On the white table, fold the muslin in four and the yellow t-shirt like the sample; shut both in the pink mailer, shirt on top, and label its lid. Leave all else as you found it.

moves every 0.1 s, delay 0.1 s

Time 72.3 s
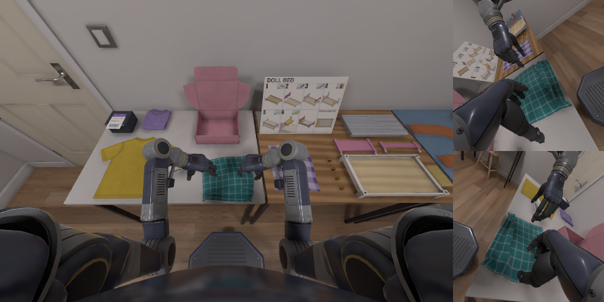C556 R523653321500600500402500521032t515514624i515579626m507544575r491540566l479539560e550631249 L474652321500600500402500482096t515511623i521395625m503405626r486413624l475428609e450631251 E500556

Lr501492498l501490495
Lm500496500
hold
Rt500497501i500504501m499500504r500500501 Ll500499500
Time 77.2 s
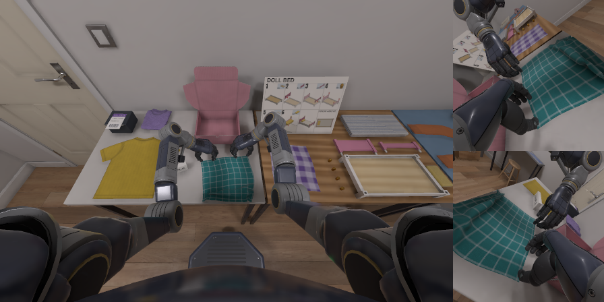C556 R519665355498600499400498491042t515518624i521574625m504576625r488577621l472579609e548618286 L476666350502600500401502484043t515482624i521424626m504423625r488423621l473421609e453625274 E500556

R500510499m500501500 L500509499
R500508499t500498500 L500507499
R500506499 L500504499
R500503499 L500502499
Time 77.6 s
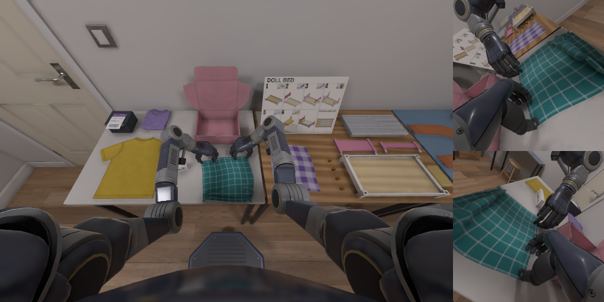C556 R519670355497600499400497491043t515518624i521576626m504576625r488577621l472579609e548618286 L476670350502600500401502484044t515482625i521424626m504423625r488423621l473421609e453625274 E500556

L500501499
hold
hold
R500500499
R500501499 L500501499
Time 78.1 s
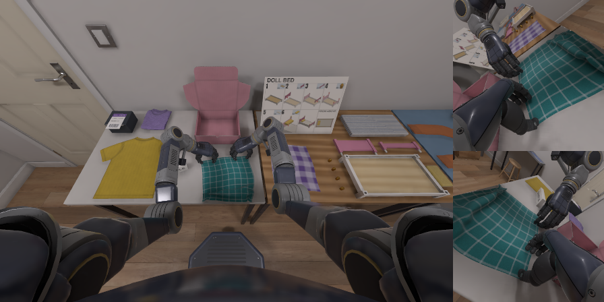C556 R519671355497600500400497491044t515517624i521576626m504576625r488577621l472579609e548618286 L476671350502600500401502484044t515482625i521424626m504423625r488423621l473421609e453625274 E500556

R500502499 L500502499
R500503499
R500504499 L500501499
hold
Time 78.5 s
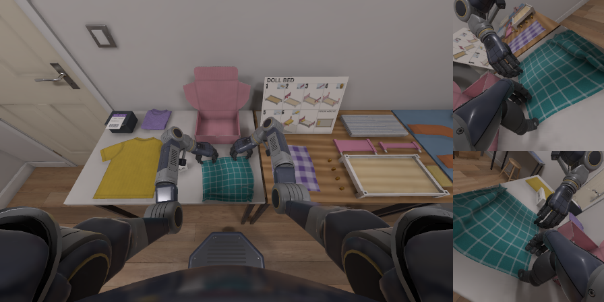C556 R519671356497600500400497491044t515517624i521576626m504576625r488577621l472579609e548618286 L476671350502600500401502484044t515482625i521424626m504423625r488423621l473421609e453625274 E500556

L500502499t501501500
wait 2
R500503498t499500500
hold
Li500500499
Ri500499500r500497500l500497500 Lt501500500i500503499r500503500l500503500
Rt500505500i500497500m500499500r500494500l500494500 Lt501495499i500505499m500502499r500507500l500507500
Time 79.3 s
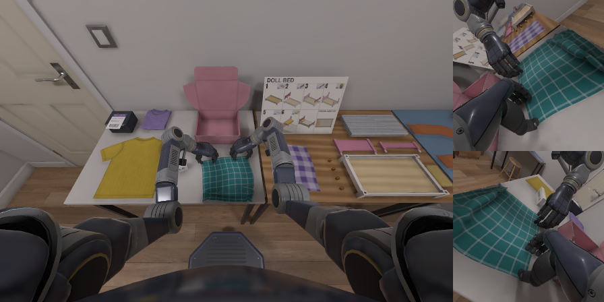C556 R519671356498600500400498491044t515517624i521576626m504576625r488577621l472579609e548618287 L476671350502600501401502484044t515482624i521424626m504423625r488423621l473421609e453625274 E500556

Rt500502500i500498500r500499500l500499500 Lt501490498i500506499m500503499
Rt500507499i500497499r500497500l500496500 Lt501487498i500507499m500504499
Rt500503500i500499500m500497500r500501500l501500500 Lt501487498i500506499m500504499r500502500l500502500
Rt500506500i500496500m500499500r500496500l500496500 Lt501489498i500506499m500504499r500503500l500502500
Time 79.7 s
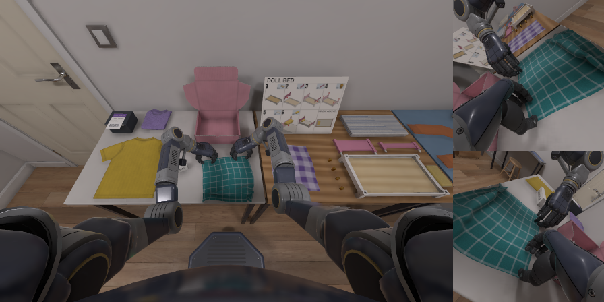C556 R519671356498600500400498491041t515519624i521574625m504575625r488573622l472575609e548618286 L476672350502600500401502484031t515474623i521431624m504426624r488430621l472428609e453625274 E500556

R500503498t500501500i500500501m500498500r500501500l500501500 L500501500t500496500i500503500m500503500r500504500l500503500
Rt500506500i500497500r500496500l500496500 L500501500t500502501i500501501m500502501r500504500l500504500
Rt500500501i500501500r500502500l500502500 Lt499505502m500502501r500503500l500504500
L499502499t499505502r500503500l500503500
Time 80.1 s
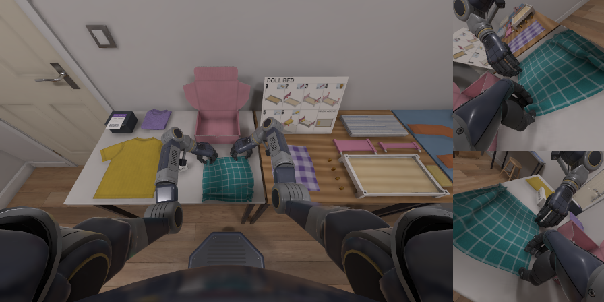C556 R519671356498600500400498491036t515521624i521572626m504573625r488571622l472573609e548618286 L476672350502600500401502484018t516466622i521436624m504430624r488434621l472431609e453625274 E500556

R499504499i500499500m500501500r500501500l500501500 Ll500502500
Rt500501500i500499500m500498500 Lt500505501i500497500r500499500l500499500
Rl500499500 Lt499508502i500495501m500499501r500495500l500495500
R500504498 Lt499510502i500494501m500498501r500492500l500493500
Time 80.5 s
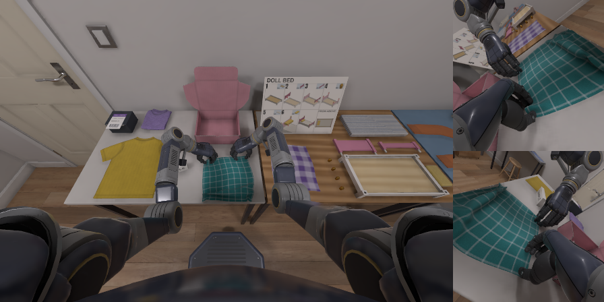C556 R519671356498600500400498491035t515521625i521571625m504573625r488572622l472574609e548618287 L476672351502600501401502484019t516468623i521436625m504431625r488436621l472434609e453625274 E500556

Lt499510502i500495501l500494500
Rt500502500 Lt499510501i500496500m500498500
Lt500511501i500497500m500498500
L499503499t500511501
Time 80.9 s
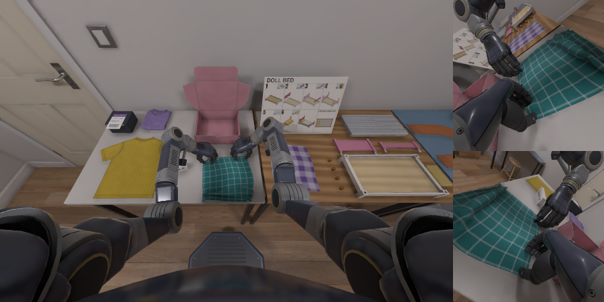C556 R519671356498600500400498491034t515522624i521571625m504571625r488571622l472573609e548618287 L476672351502600501401502484027t515472624i521430625m504430625r488429621l472427609e453625274 E500556

Ri500499500m500501501r500498500l500498500 Lt500506501r500503500l500502500
Rt500506499i500497499m500499500r500494500l500494500 Lt500497500i500503500m500501500r500506500l500505500
Rt500502500i500499500r500499500l500499500 Lt501489498i500507499m500503499r500505500
R499503498t500506499i500497499r500496500l500496500 L499502499t502481496i500510498m500506499
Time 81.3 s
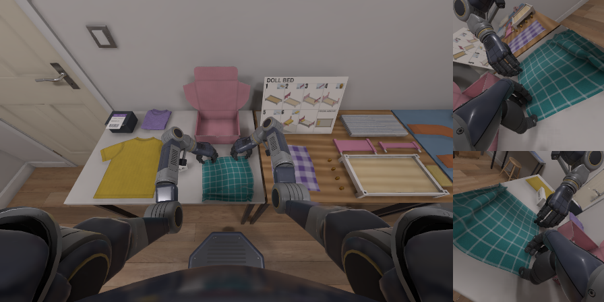C556 R519671356498600500400498491033t515522624i521570625m504571625r488569622l472571609e548618287 L476672351502600501401502484032t515475624i521429625m504428625r488431621l472429609e453625274 E500556

Rt500502500i500499500m500497500r500501500l500501500 Lt502479493i500510497m500506498
Rt501507499i500497500m500498500r500497500l501497500 L500502499t501486496i500508498m500505499r500502500l501502500
R500503498t501515497i500494499m500496499 Lt500497500i500503500r500503500l501504500
Rt500501500i500500501m500499500 L499502499t499506503i500499501m500501501r500503500
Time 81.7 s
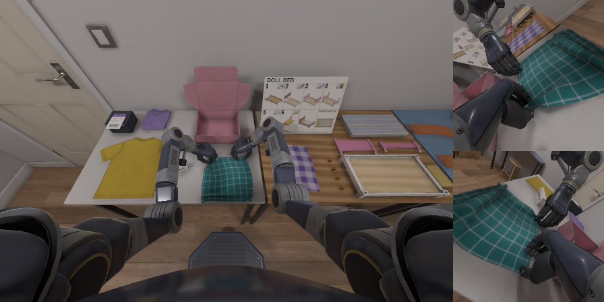C556 R519671356498600500400498491027t515526624i521567625m504568625r488567622l472569609e548618286 L476672350502600500401502484002t517455618i521439623m504435623r488434621l472432609e453625274 E500556

Rt500495502i500502501r500502500l500503500 Lt499508503r500503500l500504500
R500503499t499490502i500504501m500501501l500503500 Lt499507503i500498501r500503500
R500504499t500494501i500501500r499500500l499500500 L499503499t499506502i500498501m500500501
Rt500501500i500497499m500499500r500494500l500494500 Lt499505502i500497501r500500501l500499500
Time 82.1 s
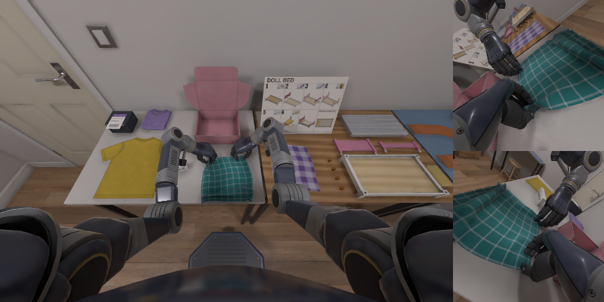C556 R519672356497600500400497491021t515531623i521567625m504567625r488567622l473569609e548618287 L476672351503600501401503484008t516461622i521439624m504436624r488438621l473437609e453625274 E500556

Rt500505499i500494499m500498499 L500504499t499509502i500496501m500499501r500496500l500496500
Rt501510498i500493499m500497499 Lt499510502i500496501m500498501r500495500l500495500
Rt501511497i500494498m500497499 Lt499509502i500498501m500500501r500497500l500498500
Rt501513496i500493498m500496499r500499500l500499500 L499504499t499509502i500498501m500500501
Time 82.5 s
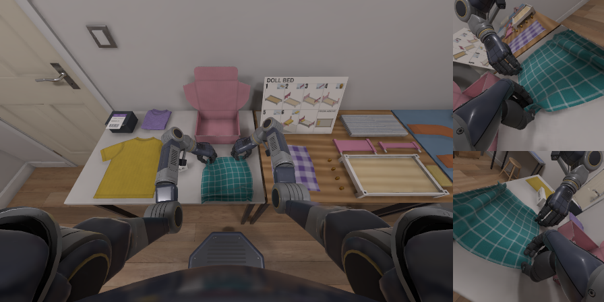C556 R519672356498600500400498491014t516535622i521561624m504566624r488561622l473564609e548618287 L476672351503600501401503483012t515464622i521437624m504436624r488436622l472434609e453625274 E500556

Rt500508498r500498500l500498500 L499503498t500503502m500499501r500504500l500504500
Rt500502500i500498500 Lt500497500i500501500m500501500r500505500l500504500
R501503499t500498501i500499500r500498500l500498500 Lt501494499i500503499
Rt499496502i500500501m500499501l500498500 Lt501496499i500502499r500502500l500502500
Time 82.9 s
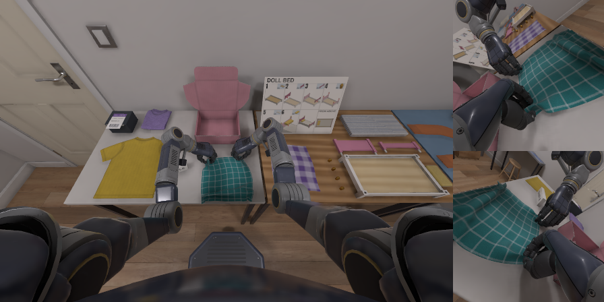C556 R519672356497600500400497491002t516544620i521557623m504563624r488560622l472562609e548618287 L476672351502600501401502484015t515466623i521436625m504435625r488438622l472436609e453625274 E500556

R501504499t499494502i500502501r500499500 Lt501500500r500501500
Rt499494502r500499500 L499503499t500503501i500499501
R501504499500500499500i500502501r500498500l500499500 Lt500502501
Rt500495502i500503501r499500500l500501500 Lt500497499i500502500m500502500
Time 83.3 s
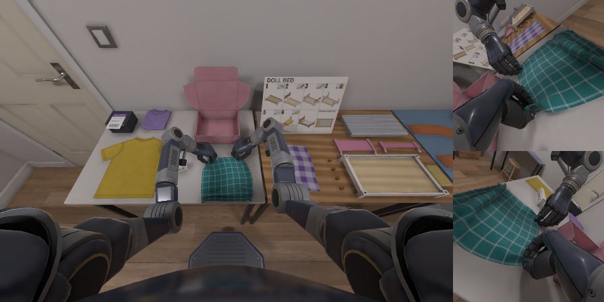C556 R519672356497600500400497491005t516540622i521557624m504562624r488558622l472560609e548618287 L476672351503600501401503484010t516462622i521438625m504436625r488440622l472438609e453625274 E500556

Rt499493502m500498501r500503500l500503500 Lt501490497i500505498m500504499r500501500l500501500
Rt500499501i500502501m500501501r500501500l501500500 Lt502484494i500509497m500506498
Rt500505499i500498500m500499500r500499500l500499500
R502504498t501509497i500495499m500498499l500498500 L499503499t501491496m500505499r500501500l500501500
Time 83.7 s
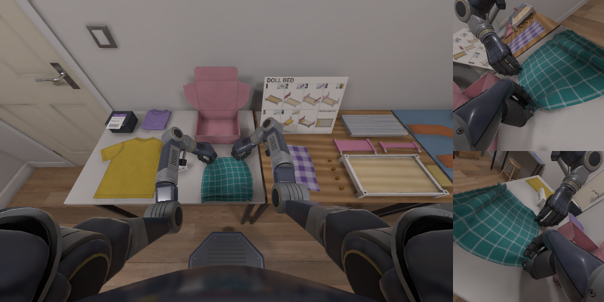C556 R519672356497600500400497491007t516539623i521558624m504562625r487559622l473561609e548618287 L476672351503600501401503484000t516455620i521441624m504439624r488441622l472439609e453625274 E500556

Rt501511496i500494498m500497499l500498500 Lt501489495i499508497m500504499
Rt501510496i500494498m500496499r500499500 L499504498t501486494i499510497m500505499r500501500l500501500
Rt501513494i499492497m500496499 Lt502482491i499513496m500506498r500501500
Rt502520490i499488495m500495498r500499500 L499503499t503478488i499515494m501508497r500501500l500501500
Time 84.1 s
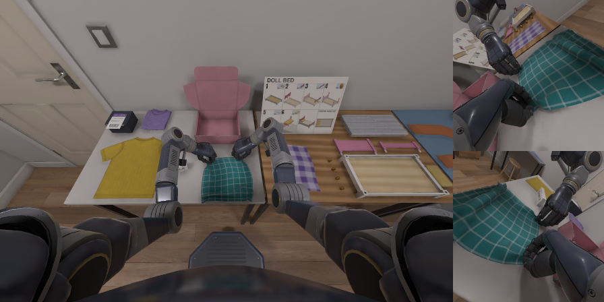C556 R519672356497600500400497491000t516544621i521557624m504559623r487557622l473559609e548618287 L476672351503600501401503484000t516454620i521441624m504440624r488442622l472440609e453625274 E500556

R501504499t503523488i499486494m500495498r500499500l500499500 Lt503477487i499516494m501509497r500502500l500502500
R501505499t504525487i499484494m500495498 Lt503476487i500517494
Rt504525486r500499500
R501504499t504525486i499483493m500494498r500498500l500499500 L500503499i500518493m500509496r500501500l501501500
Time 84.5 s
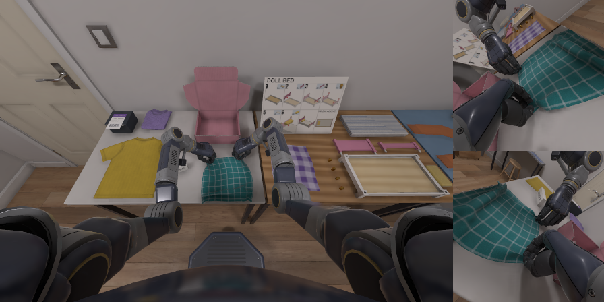C556 R519672356497600500400497491000t516546621i520557624m504557623r487556622l473558609e548618287 L476672351503600501401503484000t516454621i521441625m504441624r488444622l472442609e453625275 E500556

Rt504526486i500482493l500498500 Lt503475486m500510496r500502500l501502500
Rm500493498 Li498519492
Rt504526485r500499500 Ll500501500
Rt504526485i498481492m501493497r500498500l500499500 Lt502475486l500501500
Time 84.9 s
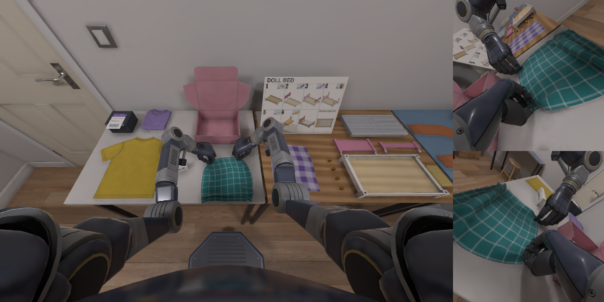C556 R519672356497600500400497491000t516547621i522556624m504556623r487554622l472556609e548618287 L476672351503600501401503483000t517453620i524441625m503444624r488446622l473444609e453625274 E500556

R501504497l500499500 Lr500501500
hold
Ri492485493m500493497r500499500l500499500 Lm501506497
Ri492486494 Li495520492
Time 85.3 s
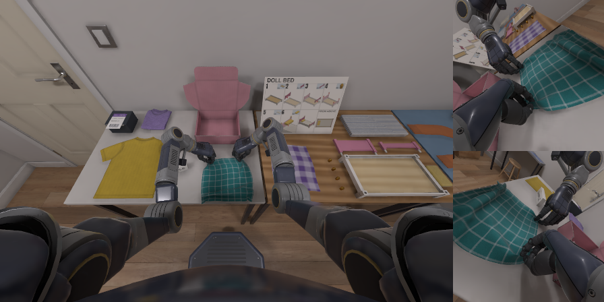C556 R519672356497600500400497491000t517548621i528553624m505556624r487552622l472555609e548618287 L476672351503600501401503483000t517451620i525441625m503445623r488447622l473445609e453625274 E500556

Ri493484493
Rt505524486i496483492
Ri498482492l500499500
Li499521491m501506498
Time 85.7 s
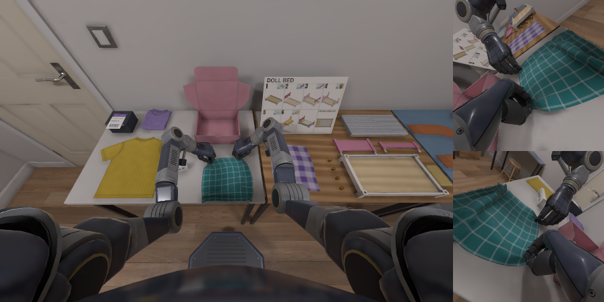C556 R519672356497600500400497491000t512549620i518555624m503556624r487552622l472554609e548618287 L476672351503600500401503484000t514450620i520440625m504446623r488447622l473445609e453625275 E500556

hold
L499503499
R501503500t508525486 L499502499
R501501499 L499500499
R501497499 L499496499
R501493498 L500492498
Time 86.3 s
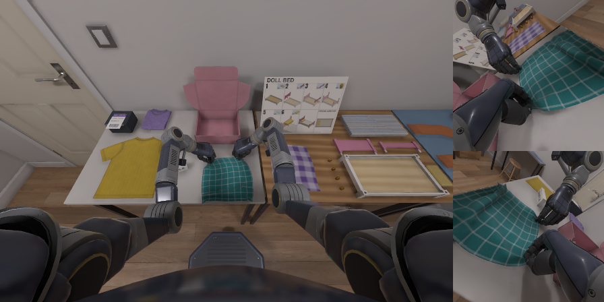C556 R519672355497600500400497491000t512549620i518555625m503557624r487552622l472553609e548618286 L476671350502600500401502484000t514450619i519439625m504446623r488447622l473445609e453625274 E500556

R501488496 L501488496i501522491
R501484494500501499500 L500485495500501500500
R500482493 L500483494l500501500
R500482491500502499500 L500482493m501507497r500501500
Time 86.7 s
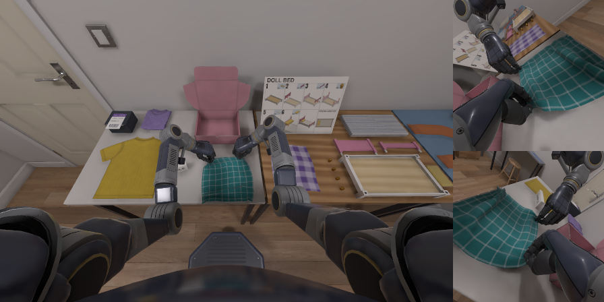C556 R519666354498600500400498492000t512550620i518555625m503557624r487552622l472553609e548619285 L476666349502600500401502484000t515450620i521439626m504445624r488447622l473445609e453625273 E500556

R500482489500502499500 L500482491
R501482488500502499500 L500481490
R501482487500503499500 L500482490m500507497
R501483487 L500483489
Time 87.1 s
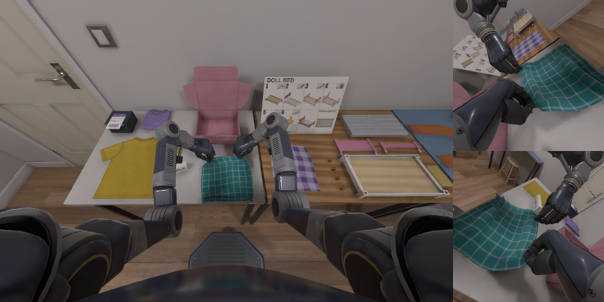C556 R519658349500600500400500495000t512550620i518555625m503557624r487552622l472553609e548621281 L476658345502600500401502484000t515450620i521440626m504445624r488448622l473446609e453626271 E500556

R501484487500502500500 L500483489
R500484487500503500500 L501483489500500501500
R500484486499503500500 L501484488
R501484485499502500500 L500485487500501501500
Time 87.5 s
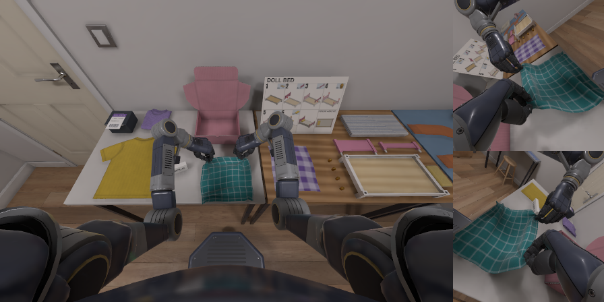C556 R519651344500600501400500499000t512550620i518555625m503557625r487552622l472553609e548624276 L476651341501600500401501484000t515450620i521440626m504445624r488448622l473446609e453627269 E500556

R501485484500502500500 L500485487
R501486484500503500500 L501485486499501500500
R501486484500503500500 L501485485499501500500
R501486484500503500500 L501485485500501501500
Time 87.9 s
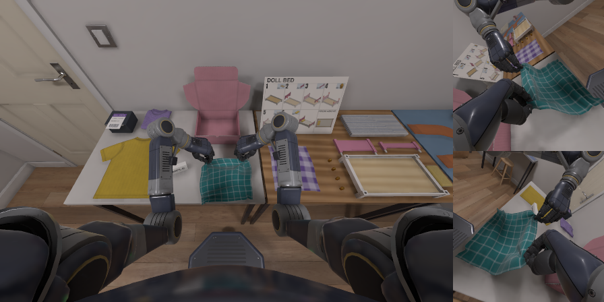C556 R520645337500600500400500503000t512550620i518555625m503557625r487552622l472553609e548625272 L477644335501600500401501486000t515450620i521439626m504445624r488448622l473446609e453627268 E500556

R501486484499503500500 L500485486500501501500
R501486484499503500500 L500486486
R501485484500503500500 L500486486499501500500
R500485484500502500500 L500485486
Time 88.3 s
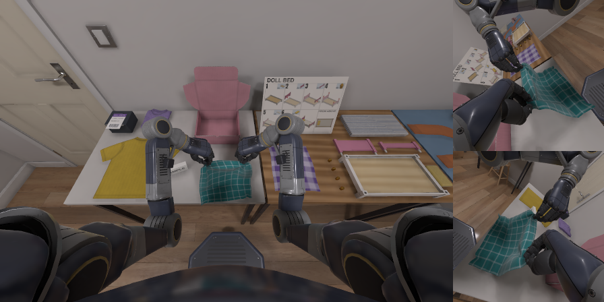C556 R520638331500600500400500507000t512550620i518555625m503557625r487552622l472553609e548627269 L477638329500600500401500487000t515450620i521439626m504445624r488448622l473446609e453628266 E500556

R500485485500502500500 L500484487500501501500
R501484486500502499500 L500484488e489500502
R501484487499502499500e505500501 L501483488e478500503
R500484487e514500502 L500484488e475499503
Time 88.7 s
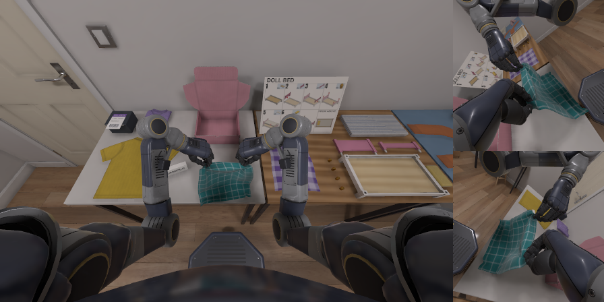C556 R520632325501600501401501510000t512550620i518555625m503557625r487552622l472553609e548628267 L477631324499600500401499488000t515450620i521439626m504445624r488448622l473446609e451628266 E500556

R500483487500501500500e521500503 L500484488e476498504
R501483487500502501500e522499504 L500483488e477497505
R501483487e521498505 L500483488e478496507
R500483487500501500500e520496506 L500484488e480495507
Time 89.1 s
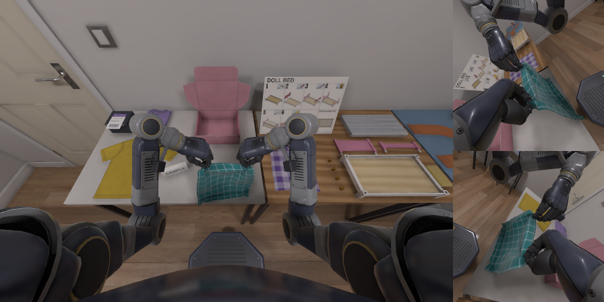C556 R520624319500600500401500513000t512550620i518555625m503557625r487552622l472553609e556627268 L477624319499600500401499488000t515450620i521439626m504445624r488448622l473446609e441627268 E500556

R500484488500501500500e519496507 L500485490e482495507
R500486490500501500500e516496507 L500486491e485495507
R500489492500501500500e512496506 L500489493e488495506
R500491493499501500500e509496505 L500491494e491496505
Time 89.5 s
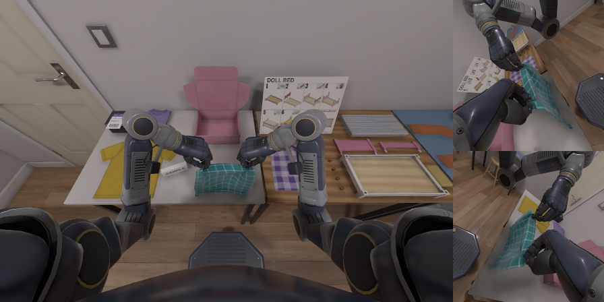C556 R520618315500600501401500514000t512550620i518555625m503557625r487552622l472553609e563626270 L477618315499600500401499488000t515450620i521439626m504445624r488448622l473446609e433625271 E500556

R500494495e506497504 L500494495e494497504
R501496497e504498503 L500496497e496498503
hold
L499499499
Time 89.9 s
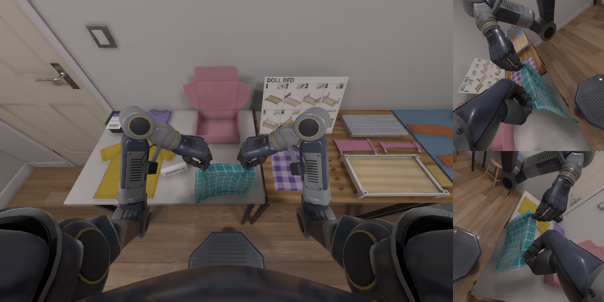C556 R520616313500600500401500515000t512550620i518555625m503557625r487552622l472553609e566625272 L477616314499600500401499488000t515450620i521439626m504445624r488448622l473446609e430624273 E500556

hold
hold
hold
hold
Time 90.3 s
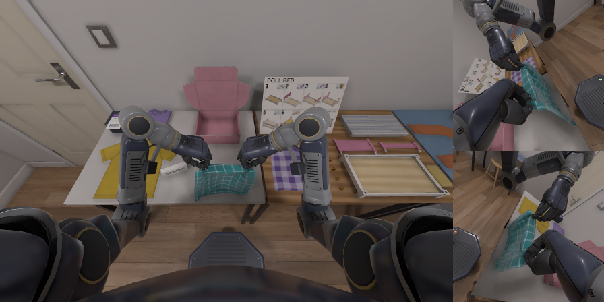C556 R520616313500600500401500515000t512550620i518555625m503557625r487552622l472553609e566625272 L477615314499600500401499488000t515450620i521439626m504445624r488448622l473446609e430624273 E500556

hold
hold
hold
hold
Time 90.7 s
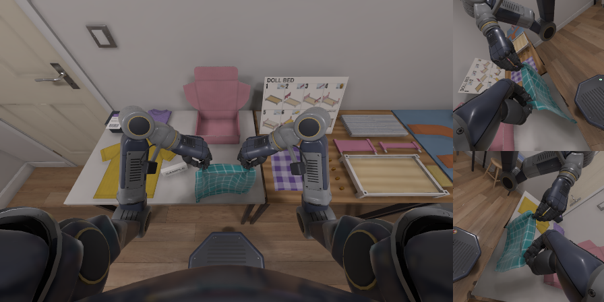C556 R520616313500600500401500515000t512550620i518555625m503557625r487552622l472553609e566625272 L477615314499600500401499488000t515450620i521439626m504445624r488448622l473446609e430624273 E500556

hold
hold
L500499499
hold
